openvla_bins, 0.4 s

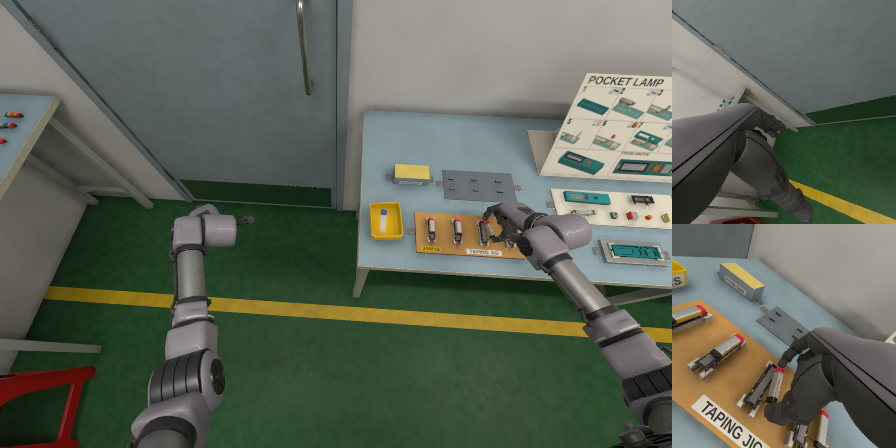R 449 10 860, -10 44 89, -7 -90 43, 35, tips 15 12 125, 23 79 126, 5 44 74, -11 40 66, -27 38 59. L -356 13 886, -20 44 88, 60 76 -24, 96, tips 15 12 123, 26 -105 124, 5 -106 125, -16 -106 122, -40 -102 103. Base. Camera 1644, 0 -42 -91

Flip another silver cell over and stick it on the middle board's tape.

128 128 128 128 128 128 73 128 129 128 127 123 128 128 128 128 128 128 128 128 128 128 128 128 128 128 128 128 255 128 128 128 128 128 128 128 128 128 128 128 128 128 128 128 128 128 128
